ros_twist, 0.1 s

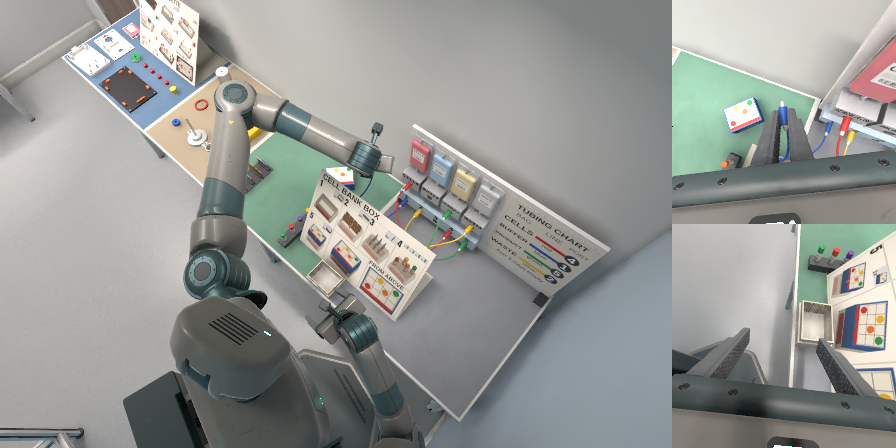R 251 183 963, -10 62 -77, 97 23 5, 104. L 596 441 1083, 36 37 -85, 71 -71 -1, 12. Camera 190 -171 2148, 17 42 -89, 85 -52 -8

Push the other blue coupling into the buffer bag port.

right_twist: {linear: {x: 0.000, y: 0.000, z: 0.000}, angular: {x: 0.00, y: 0.00, z: 0.00}}
right_gripper: {position: 0.104}
left_twist: {linear: {x: 0.084, y: -0.283, z: -0.077}, angular: {x: -0.02, y: 0.02, z: -0.84}}
left_gripper: {position: 0.000}
